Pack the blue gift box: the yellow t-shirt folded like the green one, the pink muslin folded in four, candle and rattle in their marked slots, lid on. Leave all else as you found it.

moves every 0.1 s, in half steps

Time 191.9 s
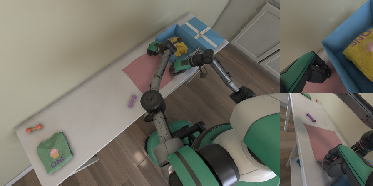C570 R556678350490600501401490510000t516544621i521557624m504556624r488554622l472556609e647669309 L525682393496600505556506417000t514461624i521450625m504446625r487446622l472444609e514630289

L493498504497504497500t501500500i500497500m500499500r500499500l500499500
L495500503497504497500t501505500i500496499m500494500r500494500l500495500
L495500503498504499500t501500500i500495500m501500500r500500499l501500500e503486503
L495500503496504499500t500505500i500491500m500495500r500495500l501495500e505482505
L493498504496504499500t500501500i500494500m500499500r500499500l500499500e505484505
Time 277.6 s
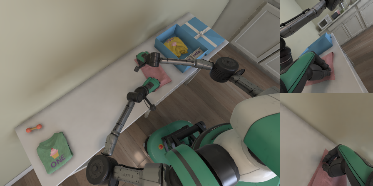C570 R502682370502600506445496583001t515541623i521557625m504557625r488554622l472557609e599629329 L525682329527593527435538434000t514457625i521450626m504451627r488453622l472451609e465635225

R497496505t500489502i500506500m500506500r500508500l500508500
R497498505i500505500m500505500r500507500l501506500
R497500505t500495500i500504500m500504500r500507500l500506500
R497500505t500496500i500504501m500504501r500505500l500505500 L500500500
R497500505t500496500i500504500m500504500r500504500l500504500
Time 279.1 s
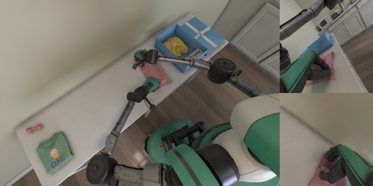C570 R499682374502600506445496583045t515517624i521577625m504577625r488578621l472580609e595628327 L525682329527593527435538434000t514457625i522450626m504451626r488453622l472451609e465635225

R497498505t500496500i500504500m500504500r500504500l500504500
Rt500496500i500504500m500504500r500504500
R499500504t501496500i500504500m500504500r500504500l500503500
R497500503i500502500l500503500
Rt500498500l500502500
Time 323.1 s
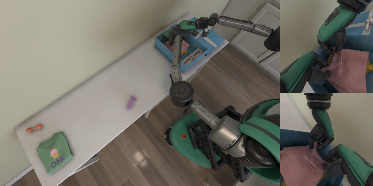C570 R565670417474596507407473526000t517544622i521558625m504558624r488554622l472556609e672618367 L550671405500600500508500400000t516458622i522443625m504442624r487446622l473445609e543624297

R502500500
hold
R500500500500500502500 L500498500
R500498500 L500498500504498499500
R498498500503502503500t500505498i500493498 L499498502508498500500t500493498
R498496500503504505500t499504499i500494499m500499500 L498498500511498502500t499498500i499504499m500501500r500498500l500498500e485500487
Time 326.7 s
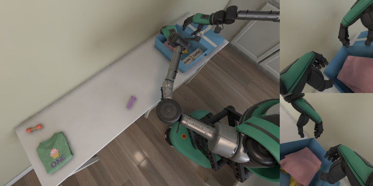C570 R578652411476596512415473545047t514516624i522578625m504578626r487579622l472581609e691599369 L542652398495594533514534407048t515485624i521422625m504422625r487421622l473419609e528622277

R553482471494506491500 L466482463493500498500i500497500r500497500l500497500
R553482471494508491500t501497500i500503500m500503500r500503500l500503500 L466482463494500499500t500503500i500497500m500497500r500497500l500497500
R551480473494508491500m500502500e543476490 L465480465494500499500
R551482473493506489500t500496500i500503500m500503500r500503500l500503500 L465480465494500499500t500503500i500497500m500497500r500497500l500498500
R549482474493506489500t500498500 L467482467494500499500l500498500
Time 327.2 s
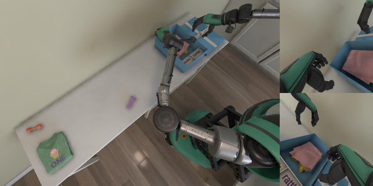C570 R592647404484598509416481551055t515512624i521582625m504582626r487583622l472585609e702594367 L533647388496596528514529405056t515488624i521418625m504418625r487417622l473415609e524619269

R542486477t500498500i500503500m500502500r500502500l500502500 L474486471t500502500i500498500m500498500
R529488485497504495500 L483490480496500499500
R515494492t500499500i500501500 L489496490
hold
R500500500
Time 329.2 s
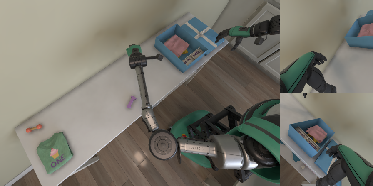C570 R628650382499600501422498563085t515497624i521597625m504597626r487597622l473595607e731596355 L494653362498598518514519403085t515503624i521403625m504403625r488403622l472403606e519617249

R529504483l499505498 L466506479m500497500
R514500490498502499500 L481502488498500500500
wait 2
R500500500
hold
B500502500
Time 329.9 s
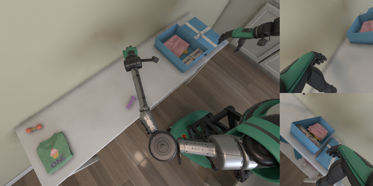C570 R631650380500600500423500564089t515495624i521599625m504599626r487599622l472600605e734598352 L491654359498598517514517403090t515506624i521401625m504401625r488401622l473401605e519618248

B500507501
B501514503
B502522505
B503529506
B503536507
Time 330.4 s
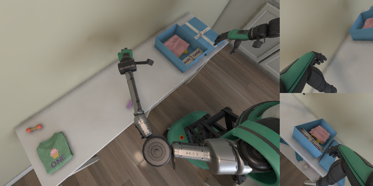C570 R622650377500600500422500563089t515495624i521599625m504599626r487599622l472600605e726598350 L483654355497598517515517403090t515506624i521401625m504401625r488401622l473401605e512617243

B503543508
B503549510
B503554511
B504559512
B504563513
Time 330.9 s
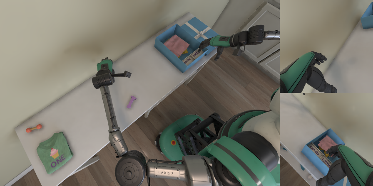C570 R595650365500600500420500560089t515495624i521599625m504599626r487599622l472600605e700598342 L457654338497598517519517403090t515506624i521401625m504401625r488401622l473401605e490617228

B505567514
B505570514
B505572514
B504573514
B504573515
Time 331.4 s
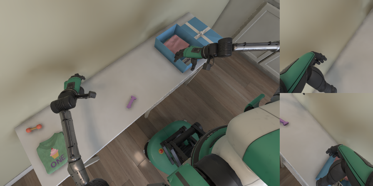C570 R558650347500600500417500556089t515495624i521599625m504599626r487599622l472600605e664598329 L421654313496598517523517404090t515506624i521401625m504401625r488401622l473401605e459618205

L502498500 B505572515
B505571515
B505569514
B504566513
B504562512
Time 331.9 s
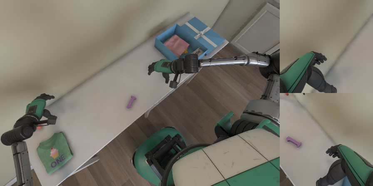C570 R521650327500600500414500552089t515495624i521599625m504599626r487599622l472600605e628598315 L386654287495598517528517406090t515506624i521401625m504401625r488401622l473401605e430618180

B504557512
B504552511
B503547510
B503541508
B502534506
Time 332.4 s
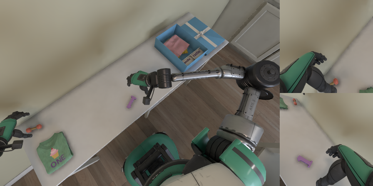C570 R495650312500600500413500549089t515495624i521599625m504599626r487599622l472600605e603598303 L362654266495598517532518407090t515506624i521401625m504401625r488401622l473401605e410618162

B502527505
B501519504
B501511503
hold
hold
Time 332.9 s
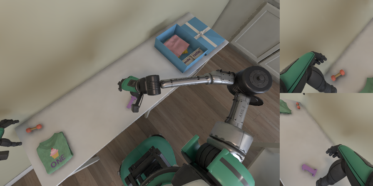C570 R487650306500600500412500547089t515495624i521599625m504599626r487599622l472600605e594598299 L354654259494598517533518407090t515506624i521401625m504401625r488401622l473401605e403618155

hold
hold
hold
hold
Li500499500
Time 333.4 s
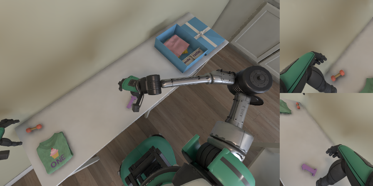C570 R487650306500600500412500548089t515495624i521599625m504599626r487599622l472600605e594598299 L354654259494598517533518407090t515506624i521401625m504401625r488401622l473401605e403618155

Lt500502500i501497500m501498500r500509500l500502501
Lt500504499i501495499m502496500r500541489l502525504
Lt501505499i502495499m502494500r502556465l506553490
Lr503543450l507555462
Lm501497500r502517461l503530454
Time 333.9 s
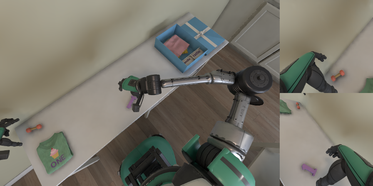C570 R487650306500600500412500548089t515495624i521599625m504599626r487599622l472600605e594598299 L354654259494598517533518407096t515511623i523395624m506396625r489453598l477445603e403618155

Lt500501500l500505469
Ll499497489
Lr500500495l501499495
Rt500499500i500501500m500501500
Rt500498500i501503500m500502500r500491500l500497502 Lr500500498
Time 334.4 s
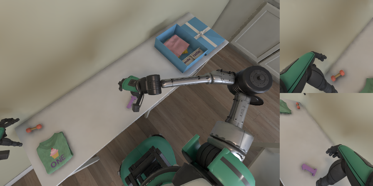C570 R487650306500600500412500548090t515494624i521600625m504599626r487599622l472600605e594598299 L354654259494598517533518407096t515512623i524394624m506394625r490460567l479461560e403618155

Rt500496500i502505500m501504500r501459489l503473505 Lr500500499
Rt500495499i502505499m502506500r502444465l507447490
Rt501496499m502505500r503457450l506445463
Rr501482461l502471452
Rr501497482l501494467
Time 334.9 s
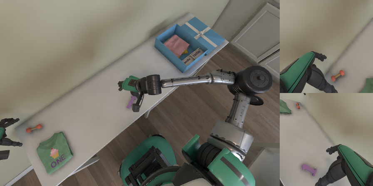C570 R487650306500600500412500548096t515488623i523606624m506606626r490540574l478537573e594598299 L354654259494598517533518407096t515512623i524394624m506394625r490460566l479461560e403618155

Rt500499500
Rt500501500i500499500r500501495l501501497 Lt500499500i500501500m500501500
R500502500t500504501i500498501m500499500l500500498 L500502500t500498500
R500506498t500503501i500497501l500500499 L499506502t500493502i500503501m500504500r500499499l500500499
R500512498t500504501i500497501m500500499 L497510505t500495501i500505501r500499500l500501500
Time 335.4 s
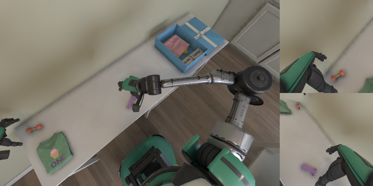C570 R487651306500600500412500548096t515491624i523604625m506605626r490540566l478539560e594598299 L354654259494598517533518407096t515509624i524396625m506395625r490460566l479461559e403618155

R500518498t500507502i500495501m500498500r500500499l500500499 L497514505t500496501i500504501m500501500l500501500
R500520498t499503500i500497500m500498500r501500500l501500500 L497516505498500499500t500493501i500504501m500502500r500500499l500500499
R499520496t499502500i501497500m500495500 L497516505t500498500i500503500m500504500r500500501l500499500
R499518496t500501499i501497500m500495500r500500501l500500501 L496516507t500497500i500504500m500505500r500500501
R500518498t500502500i500497500m500495500 L495516505498500500500t500498499m500505500r500500501
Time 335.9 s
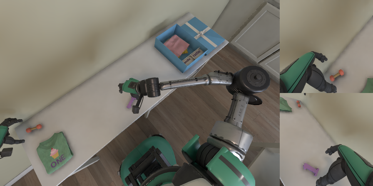C570 R487655306500600500412500547088t515496625i524598626m506600625r491540566l479539559e594599300 L353658260495599515533516407085t515502625i523403626m506401625r490460566l478461559e403619158

R500520498t500504500i500496500m500495500 L495516505t500497500i500503500m500505500
R500520498t500504500i500497500m500495500 L495514505t500497500i500503500m500505500
R500520498i500497500m500495500 L495516505t500496500i500503500m500505500
R500518498t500499500i500501500m500499500 L495516505498498500500t500496500i500503500m500505500
R499520496t500505500i500498500m500497500r500500499l501500499 L495516505t500496500i500503500m500505500
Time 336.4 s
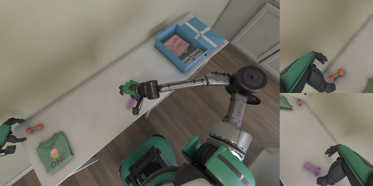C570 R487660305500600500412500548078t515500625i524593626m506593625r490540566l478539560e593601300 L352662262495599514533515407073t515497625i523408626m506409625r490460566l478461559e403620160

R497518497t500502500m500497500l501500500 L498516507498500499500t500496500i500503500m500505500
R498520499t500503500i500497500m500495500 L498516507t500496500i500503500m500504500
R500520498t500503500i500496500m500495500 L495516505t500496500i500503500m500504500
R500520498m500495500 L495516505t500496500i500503500m500504500
R499518496t500504500i500496500m500495500 L495516505t500496500i500503500m500504500
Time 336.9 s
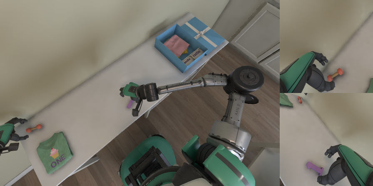C570 R486665305500600500412500548068t515505625i524589626m506587625r490540566l479539560e592602301 L351667263496599513533514407062t515491625i523413626m506416625r490460566l478461559e403622163

R500518498i500496500m500495500 L495516505498500500500t500496500i500503500m500504500
R500520498t500504500i500496500m500495500 L495516505t500496500i500504500m500504500
R500520498t500509500i500496500m500495500 L497516505498498499500t500496500m500504500
R500520498t500504500i500495500m500495500e490498502 L498518507t500497500i500504500m500504500
R500524498t500503500m500495500 L497522505498500499500t500496500i501504500m500504500
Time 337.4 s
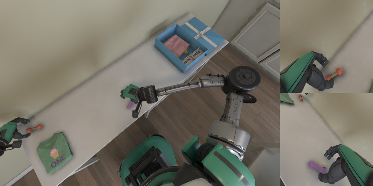C570 R486671304500600500412500548053t515513625i524582626m506579625r490540566l479539560e591603302 L349671265496599512534512407050t515485625i523418626m506422625r490460566l478461559e404623166

R498528499t500503500i500496500m500495500 L497526505496500499500t500496500i501504500m500504500
R500534498i500495500m500496500 L499530502t500496500i500505500m500503500
R498532499502500501500t500504500i500495500m500496500 L497528505496498499500t500496500i500505500m500503500
R500532500t500504500i500494500 L499530502496500499500t499500500i500501500m500501500
R500532498t500505500i500495500m500498500 L500530502496500499500t500495499i500503499m500503499r500500499
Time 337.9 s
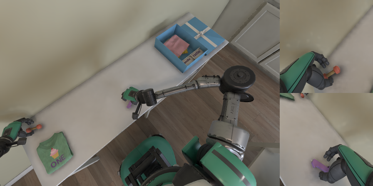C570 R485678304499600501412499548042t515517625i524575626m506573625r490540566l479539560e589605303 L349678266497600508534509406040t515480625i524424626m506427625r490460566l478461559e405625171

R500526500t500505500 L500526500t500500499i500501500m501500500r500501500
R500520500t500504499i500497499m500497499 L500518500t500494499i500504499m500502499r500500499
R502512500t500502500i500499500m501500500 L500510500t501490498i499506499m500505499r500500497l500500497
Lt501486497i499508498m500507498l501500497
Ri500501500 Lt500504501i500499501m500498501r500500501l501500501
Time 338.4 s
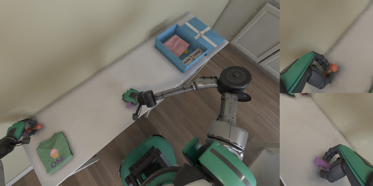C570 R485683304499600501412499548034t515522625i524571626m507571625r490540566l479539560e588606303 L349683266497600507534508406023t516469622i523431624m506432624r490460563l479460557e405627172

Ll500500502
Lt499510502
hold
hold
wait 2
R498500500t500503500i500497500m499497500 L498502500498500499500t500497500i500503500m500503500
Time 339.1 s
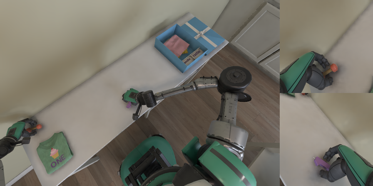C570 R485683304499600501412499548035t515522625i524571625m507572625r490540566l479539560e588606303 L349682266497600507534508406036t515479624i524428626m506428625r490460566l478461559e405627172

R496502501500500502500t500506499i500498500m499498500l500500499 L496502501496500499500t500495500m500502500
Rt500503500m500498500l499500500 Lt501491499i500505499m500504499r500500497l501500498
R498502500t500503499i500499500m500499500 Lt501490498i500506499m500504499
Rt500507498i500497499m500497499r500500498l500500499 Lt500491498m500505499r500500497l501500497
Rt500510497i500496499m500495498r500500497l501501497 L500500500i500504499r500500497
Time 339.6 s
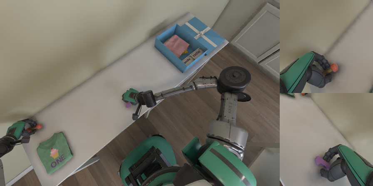C570 R485683304498600501412498548028t515526624i524568625m506570625r490540565l478539559e587607303 L348683266498600505534506406018t516468623i524435625m506434624r490460563l479460557e405627174

Rt500508498r500500497 Lt500496499m500503499r500500497l501500498
Rr500500497l501501497 Lt499504502i500501501m500502501r500500504l500501504
Rt500508499r500500497 Lt500505502i500498501m500499501l500500504
Rr500500497l500501498 Lt500499500i500501500m500501500r500499502l500500501
Rr500500497l500500498 Lt500501500i500500501m500499500r500500501l500500501
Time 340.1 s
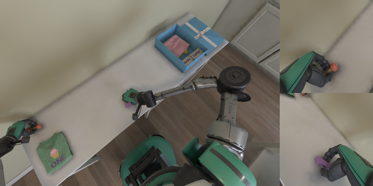C570 R485683304498600501412498548026t515527624i524568625m506569625r490540560l479540555e587607303 L348683266498600505534506406017t515468624i524436625m506436625r490460565l479461559e405627174

Lt500497500i500502500m500502500r500500499l500500499
Rt500505499i499498500m500497500r500501498l500501498 Lt500494499i499504499m500503499r500500497l500500498
Rt500503499i499499500m500498500 Lt500499501i500503500m500503501r500500501l500500501
Rt500501500i500499500r499502500 Lt500501500i500501500m500500501
Rm500498499r500501502l501499502 Lt500498499i500503499m500501499r500499500l501500500
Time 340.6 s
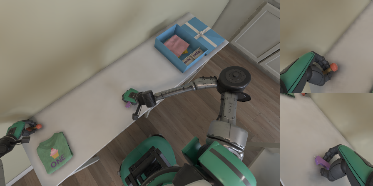C570 R485683304498600501412498548027t515527624i523569625m506570625r490541558l478541552e587607303 L348683266498600505534506406011t515465624i523439625m506438625r490460565l479461559e405627174

Rt500501500i500499500m500499499r500500503 Lt501492498i499505499m500504499r500500497l501500497
Rt500500499i499500500r500499503l500499503 Lm500504499
Rm500499500r500499503 Li500504499r500500497l501500497
Rt500501500i500499500m500497500l500499502 Li500505499m500503499r500500497
Rt500506499i500497499m500496499r500500501l501500500 Lt500494498l500500498
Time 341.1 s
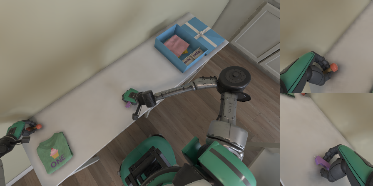C570 R485683304498600501412498548028t515526624i523569625m507570625r490541562l478540556e587607303 L348683266498600505534506406007t516463623i524441625m506440625r491460561l480461555e405627174

Rt501508499i500496499m500495499r500501497l501501498 Lm500504499r499500497l500500498
Rr500500497l501501498 Lt500493498i499505498l500500498
Rr500500497l500500498
Rt500507499r500501497l500500498 Lr500499498l500499499
Rt500505499i500498500m499497499
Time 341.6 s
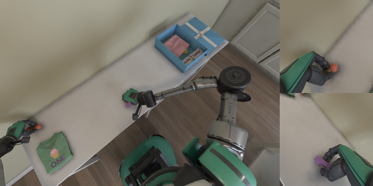C570 R485683304498600501412498548026t515527624i523568625m507569625r490541559l479540553e587607303 L348683266498600505534506406007t515464624i523443625m507441625r490460558l479461553e405627174

Rt500504499i500499500m499498499l500501499
Rt500502500r499500501l500500501 Lt501492498r500499499l500499499
Rt500501500i500499500m500499500r500500502
Ri501500500r500499503l501499503
Rt500501500r500499503 Lr500498499l500499499
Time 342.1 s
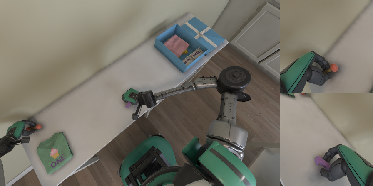C570 R485683304498600501412498548028t515527624i524569625m506570626r490542560l479540554e587607303 L348683266498600505534506406007t515463624i523442625m507441625r490459557l478459551e405627174

Rr500499503l500499503
Rt499500500i499500500
Rt500504499i499498499m500496498l500500501
Rt500507498i499496499m500495498r500501498l500501498
Rr500500497l501501498
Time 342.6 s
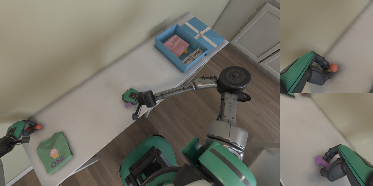C570 R485683304498600501412498548027t515527624i524568625m506569625r490541562l478540557e587607303 L348683266498600505534506406007t515463624i523442625m507441625r490457556l478458551e405627174

R500502500t500508499r500500497l501501498
Rr500500497l501501498
Rl500500498
Rt501507498r500501498l500500498
R500502502 Lt502492497m499504498
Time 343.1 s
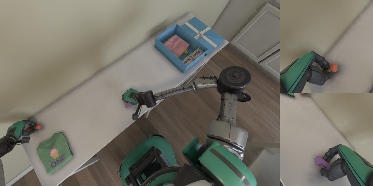C570 R485683304498600501412498548026t515527624i524568625m506569625r490541558l479541553e587607303 L348683266498600505534506406007t515463624i523442625m507441625r490457556l478458551e405627174

hold
R500500500r499501499l500501499
R500500500
hold
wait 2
R500496500 L500494500
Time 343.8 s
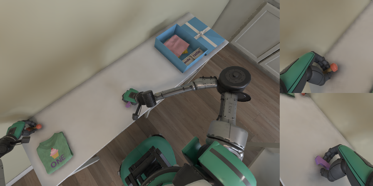C570 R485683304498600501412498548026t516527624i524568625m506569625r490542556l478542552e587607303 L348683266498600505534506406007t516463623i523442625m506441624r490457556l478458551e405627174

R500490500 L500490500
R500484500 L500484500
R500480500 L501480498
R500466500 L503466497
R498454499 L505454497
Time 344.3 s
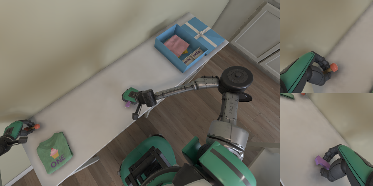C570 R485679304498600501412498548026t516527624i524568625m506569625r490542556l478542552e589606303 L349679266498600505534506406007t516463623i523442625m506441624r490457556l478458551e405625172

R492448494498502499500 L511450493
R483452490497506497500 L518452489498498499500e491476473
R473456484497508497500 L525456486
R467458481497510497500 L529458485497496497500
R467456481495510495500e455468511 L529458485497496497500
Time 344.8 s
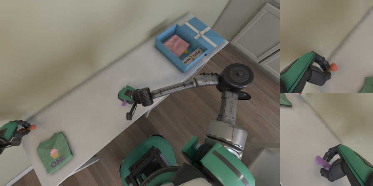C570 R480668301500600499415501552026t516527624i524568625m506569625r490542556l478542551e584602304 L353667263498600504536504407007t516463623i523442625m506441624r490457556l478458551e403620166

R467458481495510495500e453466509 L531458484496496499500
R469458481497510495500 L531458484496496499500
R469460481497510497500 L534460486
R467460481495510497500 L533462484497496497500
R464466480495512495500 L535466483497496497500
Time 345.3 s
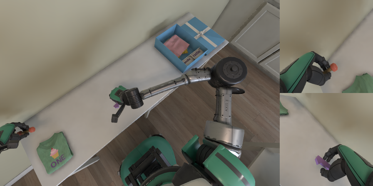C570 R472657296504600495420506559026t516527624i524568625m506569625r490542556l478542551e573595306 L362657259500600501539501408007t516463623i523442625m506441624r490457556l478458551e403616159

R459472477495512495500 L538474480495496497500
R455480476495514495500 L542480479496496499500
R455484474494514493500e433474494 L544482479495494497500
R455484474494514493500t499507499r500501499l500500499 L544482477495494497500
R454482472497514495500 L546484477495494497500
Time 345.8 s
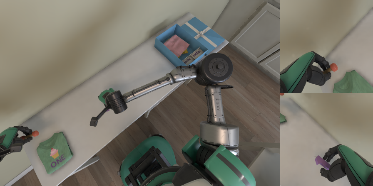C570 R462652290509599489428514568026t515527624i524568625m506569625r490543556l478542551e557589305 L372652254501600498544497410007t516463623i523442625m506441624r490457556l478458551e403614153

R454486472495514495500 L546486477495494497500
R455484474495514495500 L546484478495494497500
R455484476494514493500 L544484479495496497500
R455484474494514493500 L544484479495496497500
R457484474495514495500 L544484479495496497500
